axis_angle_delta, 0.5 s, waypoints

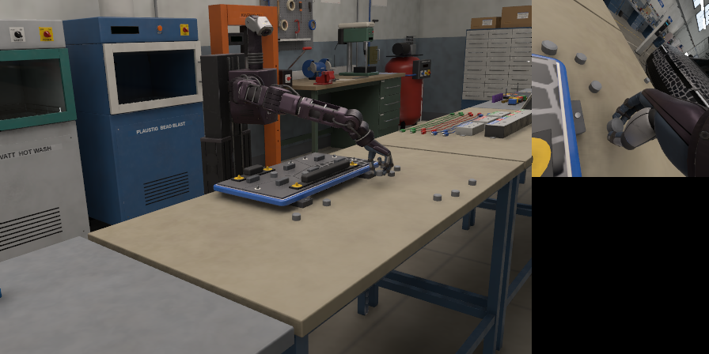R 652 -281 36, 0 0 -100, 90 44 0, 18, tips 13 23 105, 20 54 105, 5 53 105, -8 34 52, -18 33 47. Base. Camera 1048 -1898 468, -44 86 -26, 89 45 -3

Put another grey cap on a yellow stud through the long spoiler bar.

position: -4.1 0.9 6.5; gripper: 0.3; thumb: 0.0 0.6 -0.2; index: -0.1 -0.3 -0.1; middle: 0.0 -0.2 -0.1; ring: 0.0 0.0 0.0; little: 0.0 0.0 0.0
base: 0.0 0.0 0.0
